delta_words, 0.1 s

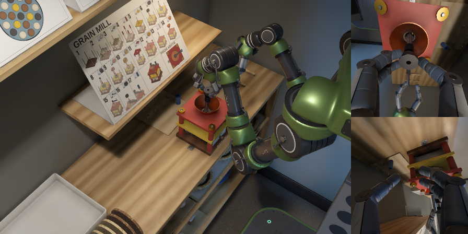R 234 1236 1323, -49 81 -33, 55 0 -83, 33, tips 0 -26 145, 12 25 146, -12 25 147. L 136 1166 1143, 10 99 13, -81 0 59, 26, tips 0 22 145, 12 -20 146, -12 -22 146. Base. Camera 1427, 1 76 65, 100 -1 0

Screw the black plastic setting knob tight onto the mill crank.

R right 0 tipaway 0 open 1t500500500i500500500m500500500 L down 1 tipaway 0 close 15t500491497i500507498m500509497 B500500500
